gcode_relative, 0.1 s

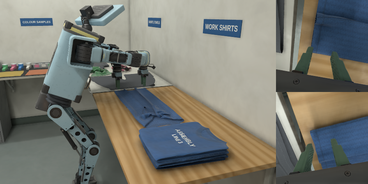R 531 88 60, 0 1 -100, 0 -100 -1, 39. L 319 83 55, -1 -1 -100, 0 -100 1, 39. Base. Camera -69 -1689 588, 28 91 -30, 95 -30 -1

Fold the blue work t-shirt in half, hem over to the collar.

T1 G91 G1 X1.3 Y-0.9 Z-5.9 A0.3 B0.0 C0.0 S38.7
T2 G91 G1 X-0.8 Y0.2 Z-5.6
